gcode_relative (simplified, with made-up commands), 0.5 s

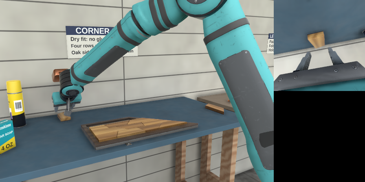R 691 642 51, 71 31 -63, -40 92 0, 58. Camera -312 429 325, 97 -12 -20, -12 -99 -1

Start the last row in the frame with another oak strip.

G91 G1 X0.7 Y2.1 Z-9.3 A0.2 B-0.2 C-0.2 S57.8
